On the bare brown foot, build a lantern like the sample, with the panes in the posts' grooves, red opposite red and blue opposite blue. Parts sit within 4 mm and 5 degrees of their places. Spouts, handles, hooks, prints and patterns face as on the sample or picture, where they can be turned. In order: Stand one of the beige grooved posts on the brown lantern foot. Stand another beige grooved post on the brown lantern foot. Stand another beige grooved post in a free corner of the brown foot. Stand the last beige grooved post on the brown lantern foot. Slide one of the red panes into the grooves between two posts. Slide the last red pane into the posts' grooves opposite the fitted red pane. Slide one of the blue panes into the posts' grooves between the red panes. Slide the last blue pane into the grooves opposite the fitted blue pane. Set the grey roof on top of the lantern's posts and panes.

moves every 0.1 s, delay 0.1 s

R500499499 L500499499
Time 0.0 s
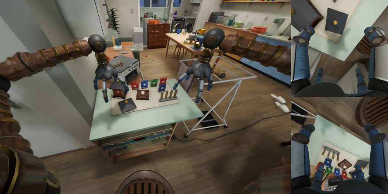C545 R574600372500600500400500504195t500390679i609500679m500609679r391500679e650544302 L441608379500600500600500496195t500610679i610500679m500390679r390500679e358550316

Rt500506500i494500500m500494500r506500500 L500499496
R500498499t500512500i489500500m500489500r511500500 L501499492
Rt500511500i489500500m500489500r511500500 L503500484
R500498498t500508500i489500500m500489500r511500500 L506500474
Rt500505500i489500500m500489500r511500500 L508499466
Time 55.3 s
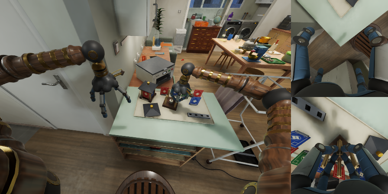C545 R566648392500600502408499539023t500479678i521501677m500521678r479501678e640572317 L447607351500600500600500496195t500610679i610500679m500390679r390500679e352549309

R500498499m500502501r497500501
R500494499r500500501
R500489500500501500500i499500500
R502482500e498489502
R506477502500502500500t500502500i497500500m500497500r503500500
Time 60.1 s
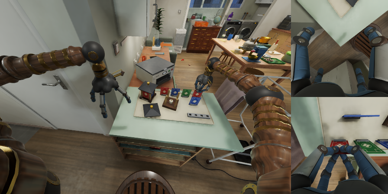C545 R630656430500600500438500579009t500486679i515500680m500514680r486500680e630576325 L447608351500600500600500496195t500610679i610500679m500390679r390500679e352549309

Rt500510493i484500490m500483489r517500489
Rt500521486i470500478m500469477r531500477
Rt500528480i462501469m500461468r539500468
R499494498t500526481i464501471
R499486498m501463470r537499470
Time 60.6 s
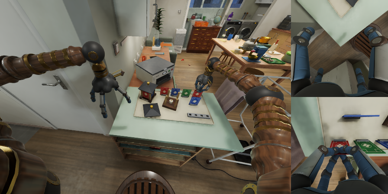C545 R630655430500600500438500579002t500489678i511499677m500511678r489501678e630576325 L447608351500600500600500496195t500610679i610500679m500390679r390500679e352549309

R498474498501501500500i465501472
R495464496501502500500
R489457490500503500500e506478496
R481455485500504500500
R472460479500504500500
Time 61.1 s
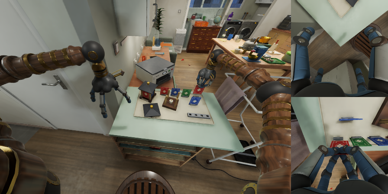C545 R626637427501600501441500581002t500489677i511499677m500511678r489501678e634568322 L447607351500600500600500496195t500610679i610500679m500390679r390500679e352549309

R466467474500504500500
R462473472500504501500e511486488
R460476471500504501500
R458477472500504501500
R457478474499504501500i465502472r537498470
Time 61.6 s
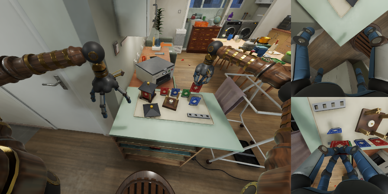C545 R607622413501600503448498585002t500489677i511499677m500511678r489501678e643559314 L447608351500600500600500496195t500610679i610500679m500390679r390500679e352549309

R455477478499504501500e494488505
R453477481500504501500e491486508
R452477483500504501500e488488511
R451477486500504501500e483488516
R451478488499504501500e480489518
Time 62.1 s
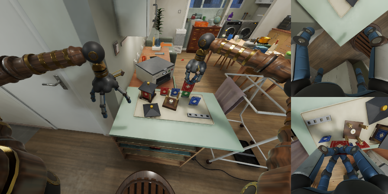C545 R585611403501600503454498589002t500489677i511499677m500511678r489501678e642552314 L447608351500600500600500496195t500610679i610500679m500390679r390500679e352549309

R451481489500503500500e479487517
R455491490500503500500
R461504491500503501500i465503473r537497470
R473520494500503501500
R485531496500503501500e495517508
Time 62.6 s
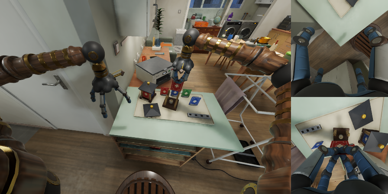C545 R558606397502600503461498592002t500489677i511499677m500511678r489501678e633547322 L447608351500600500600500496195t500610679i610500679m500390679r390500679e353549309

R494530498500502501500e499516504
R499522498e500512502
R501515498
R501510498
R500505499501501500500
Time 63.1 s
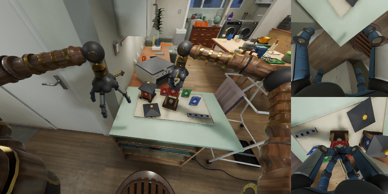C545 R555619397501600503463498593002t500489677i511499677m500511678r489501678e632553324 L447607351500600500600500496195t500610679i610500679m500390679r390500679e352549309

hold
R501499499500500500500
hold
Ri466504473m502463470r537496470
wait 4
R501499499
hold
R501500499
hold
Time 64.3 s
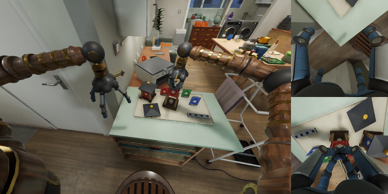C545 R556620397501600504463497593002t500489677i511499677m500511678r489501678e632554324 L447608351500600500600500496195t500610679i610500679m500390679r390500679e352549309

hold
R501502498500501500500
R503505498
R503507498500501500500t499525482r537495470
R501506499
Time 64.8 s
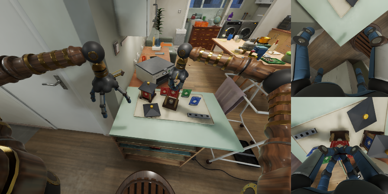C545 R556621397502600504464497593002t500489677i511499677m500511678r489501678e632555323 L447608351500600500600500496195t500610679i610500679m500390679r390500679e352549309

R500505499
R500504499
R500502498
hold
R500499499
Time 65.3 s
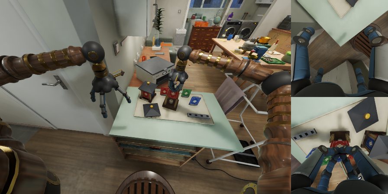C545 R556624397502600503465497594002t500489677i511499677m500511678r489500678e633557323 L447608351500600500600500496195t500610679i610500679m500390679r390500679e352549309

hold
R500500499
R500505499
R500512499t499525482i466505473r537494470
R500521499501500499500e499511502
R500529498e499514502
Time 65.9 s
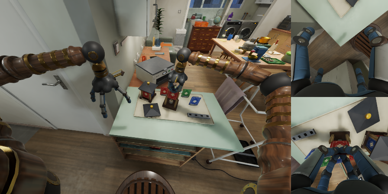C545 R556628397502600504465497594002t500489677i511499677m500511678r489500678e633559324 L447608351500600500600500496195t500610679i610500679m500390679r390500679e352549309

R500534498501500499500e499517502
R500534498e499518501
R500529498e497516502
R500523499t499519487i473503481m502470478r529497479
R500515499t500507496i490502495m501489494r511498494
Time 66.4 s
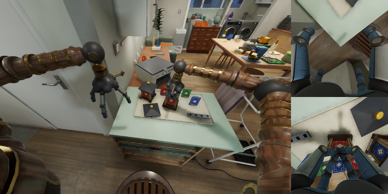C545 R556646396503600504465497594002t500489677i511499677m500511678r489500678e632567324 L447607351500600500600500496195t500610679i610500679m500390679r390500679e352549309

R500510498t500499500i501500500m500501500r499500500
Rt500499500m500501500
Rt500499499i502501499m500501499r499500499
Rt500498499i502501499m501501499r499499499
Rt500494500i506501500m501507500r494499500
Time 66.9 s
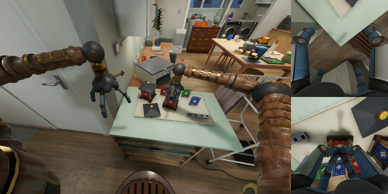C545 R556650396503600505465497594008t500486677i513499677m499513678r486501678e632570324 L447607351500600500600500496195t500610679i610500679m500390679r390500679e352549309

Rt500490501i511501501m501511500r489499500
Ri510501502
Rt500496501i505500502m500505501r495500501
Ri501500501
hold
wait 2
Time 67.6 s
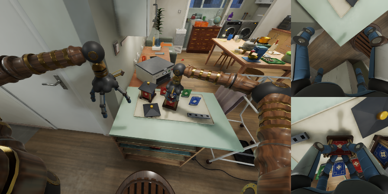C545 R556650396503600505465497594028t500476679i523500679m500524679r476500679e632570324 L447607351500600500600500496195t500610679i610500679m500390679r390500679e352549309

R500494499
R500487499t500503500i497500500m500497500r503500500
R500477502500498500500t500503499i496500498m500496498r504500498
R499471507500496500500t500508496i487500494m500487494r513500494e493484505 Le501501502
R496473521499494500500t500502499i497500499m500497499r503500499e483484513
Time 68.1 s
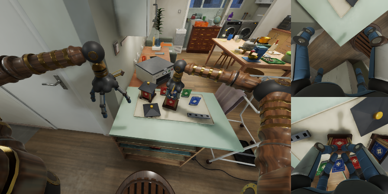C545 R556642397503600505463497593022t500479678i520500678m500520678r480500678e632567324 L447607351500600500600500496195t500610679i610500679m500390679r390500679e352549309

R493479535498492501500t500505498i493500497m500493497r507500497
R491489544498491501500t500507496i489500494m500489494r510500494
R491496549499491500500t500497502i505500503m500505503r495500503e459503527
R491501550500491500500i509500505e454503527
R491504549500491500500e450505526
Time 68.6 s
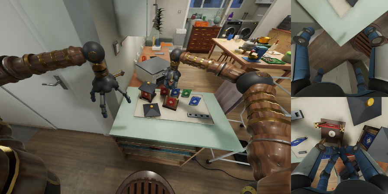C545 R551636419501600501449500586012t500483676i514500676m500515676r485500676e618564334 L447608351500600500600500496195t500610679i610500679m500390679r390500679e352550309

R492506543500492500500e450508523
R493505535501493500500e456505517
R497509521501496500500
R500507509501498500500r499500500
R501505502
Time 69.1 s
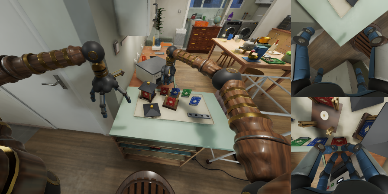C545 R548639438500600499439501579021t500480679i520500679m500520679r480500679e595566344 L447607350500600500600500496195t500610679i610500679m500390679r390500679e353549309

R501502499
hold
hold
hold
R501504499501500500500
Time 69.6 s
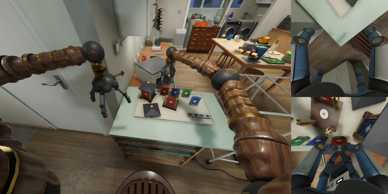C545 R548640439500600500438500579021t500479679i520500679m500520679r479500679e594567345 L447607351500600500600500496195t500610679i610500679m500390679r390500679e352549309

R501511499
R502520498
R502526498
R501523499
R500518499t500502500i497500500m500497500r503500500e492510502
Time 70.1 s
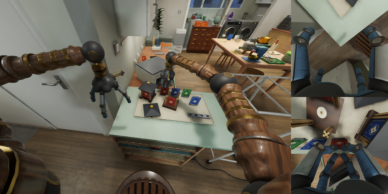C545 R548650439500600500438500579021t500479679i520500679m500520679r479500679e595572344 L447607351500600500600500496195t500610679i610500679m500390679r390500679e352549309

R500513498t500504500i495500500m500495500r505500500e495506500
R501510498t500504500i495500500m500495500e495506500
R501505499t500505500i494500500m500495500r505500500
Rt500504500i494500500m500495500r505500500
Rt500505500i494500500m500494500r505500500
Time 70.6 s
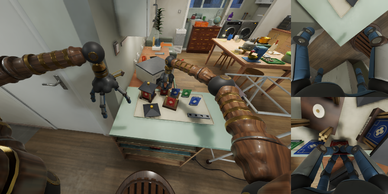C545 R548656439500600500438500579010t500485679i515500680m500515679r485500679e594575344 L447608350500600500600500496195t500610679i610500679m500390679r390500679e352549309

Rt500501500i498500499m500498499r501500499
R501500498t500510494i483501489m501484490r516500490
Rt500520486i469501477m501470477r530500478
R501498499t500527480i461501468m501461468r539500469
R500493499t500525482m501463470r537499471
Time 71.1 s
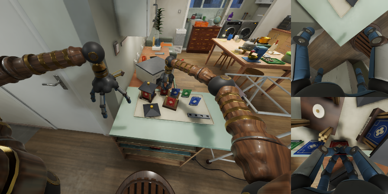C545 R548656439500600500438500579003t500489677i511499678m499511678r488501678e594575344 L447608351500600500600500496195t500610679i610500679m500390679r390500679e352549309

R500486498i463501470
R501475498501502500500
R502464498501504500500
R505454497501506500500e501476500 Le502500502
R509450496501508500500e505473498
